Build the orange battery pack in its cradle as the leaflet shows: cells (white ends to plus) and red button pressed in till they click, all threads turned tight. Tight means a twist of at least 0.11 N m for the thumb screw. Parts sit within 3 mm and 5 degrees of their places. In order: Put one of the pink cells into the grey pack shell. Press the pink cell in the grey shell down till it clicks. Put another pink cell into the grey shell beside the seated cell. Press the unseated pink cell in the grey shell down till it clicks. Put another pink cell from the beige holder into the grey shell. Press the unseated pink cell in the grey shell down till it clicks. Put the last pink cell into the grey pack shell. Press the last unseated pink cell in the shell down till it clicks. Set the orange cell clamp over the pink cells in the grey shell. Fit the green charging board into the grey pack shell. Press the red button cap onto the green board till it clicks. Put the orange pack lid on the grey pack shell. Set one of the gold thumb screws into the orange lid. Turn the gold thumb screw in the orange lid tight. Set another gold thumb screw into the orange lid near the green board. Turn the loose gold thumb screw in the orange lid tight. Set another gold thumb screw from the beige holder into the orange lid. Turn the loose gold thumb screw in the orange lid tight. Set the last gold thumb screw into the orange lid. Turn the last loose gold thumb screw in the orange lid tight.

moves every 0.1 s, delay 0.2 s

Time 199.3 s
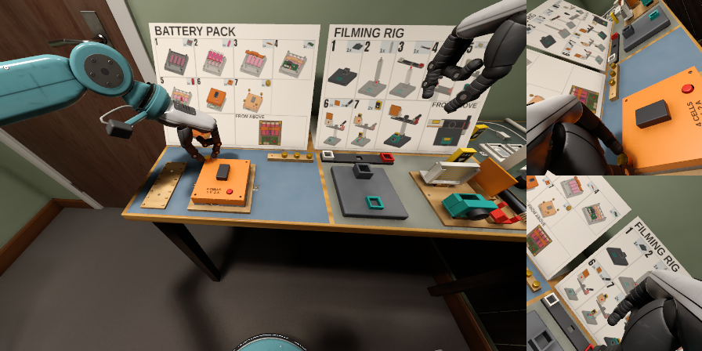C548 R569531322500600500484500599016t515525625i515569626m506543574e626524271 L464572332500600500409500458006t515469624i515439625m506457574e392526273 E491549

L500501500500504500500t501490497i502511496m500500498
L501501500500512500500t502479492i504521491m500500497e505504505
L501500500499517500500t503471487i506527486
L500500499499519500500t503472488i505526487m500500497
L500500499500519499500t502472488i505527487m500500497
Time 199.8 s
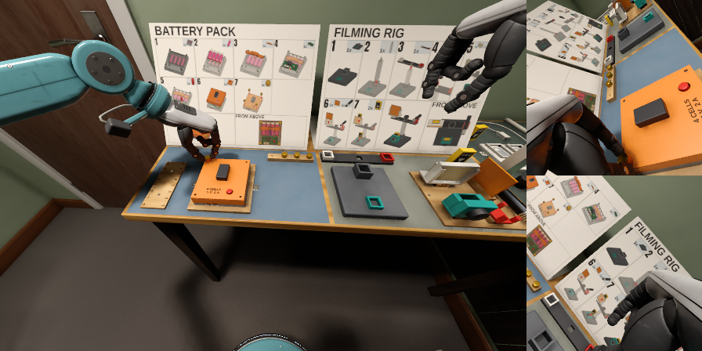C548 R569531322500600500484500599016t515525625i515569626m506543574e626524271 L464572332499600500406499465003t516467624i516442625m506457573e393527274 E491549

L501500499500519500500m500500497
L501500499500515500500m500500497
L501500499500508500500e506499504
Lt499473488m500500497
hold
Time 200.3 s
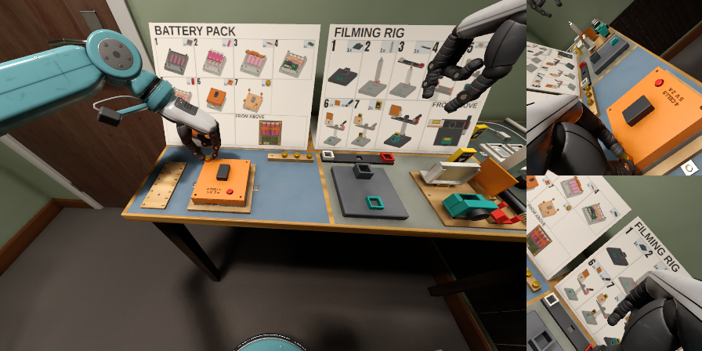C548 R569531322500600500484500599016t515525625i515569626m506543574e626524271 L464572332500600500400500496001t519465624i516442625m507456569e398531278 E491549

Lt498473488m500500497
L501500498500501500500
L501500498500506500500m500500497
L501500498499511500500
L501500498499513500500
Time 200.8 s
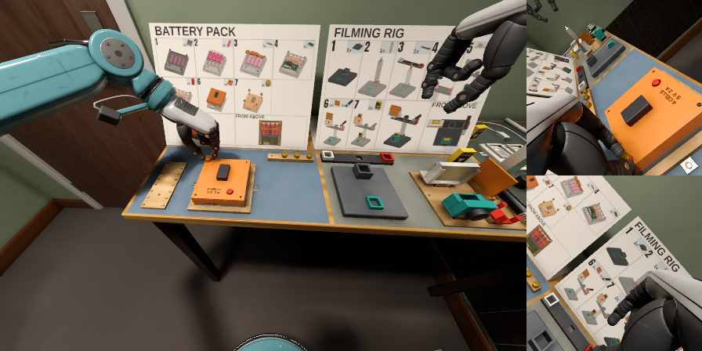C548 R569531322500600500484500599016t515525625i515569626m506543574e626524271 L464572333500600501400500500001t519465624i516442625m507456565e399530279 E491549

L501500498500512500500t497474489i506528486m500499499
L501500498500508500500
hold
hold
Lt496473488
